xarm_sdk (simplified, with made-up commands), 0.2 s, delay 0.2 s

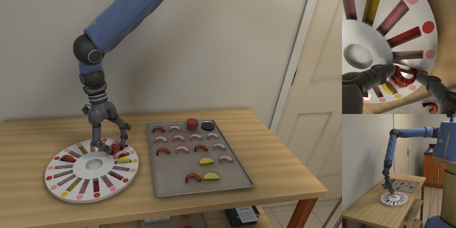R 823 -129 42, -21 4 -98, -3 -100 -3, 81, tips 0 -18 175, 15 126 155, -15 44 179. Base. Camera 343 381 567, 37 -79 -49, -89 -45 3
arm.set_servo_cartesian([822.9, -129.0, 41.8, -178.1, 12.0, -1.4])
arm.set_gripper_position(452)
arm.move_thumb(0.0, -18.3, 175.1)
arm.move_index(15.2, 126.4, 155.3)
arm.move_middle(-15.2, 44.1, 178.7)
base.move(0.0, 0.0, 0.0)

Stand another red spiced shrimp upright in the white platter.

arm.set_servo_cartesian([822.9, -129.0, 41.7, -178.2, 12.0, -1.4])
arm.set_gripper_position(466)
arm.move_thumb(0.0, -21.3, 174.1)
arm.move_index(15.2, 126.7, 155.6)
arm.move_middle(-15.2, 42.1, 177.7)
base.move(0.0, -0.1, 0.0)
